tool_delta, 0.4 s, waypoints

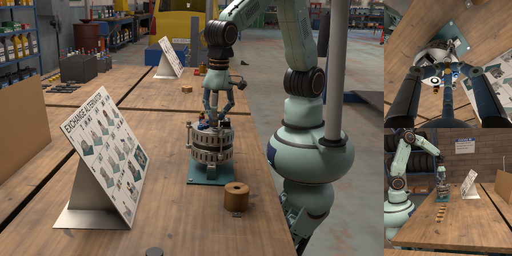R 84 336 1094, -1 100 0, -96 -1 -28, 11, tips 0 -14 146, 11 6 146, -12 7 146. Base. Camera 536, 1 32 95, 100 -3 0

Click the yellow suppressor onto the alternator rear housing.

R501500514500500500489t500507497i490495495m510495495
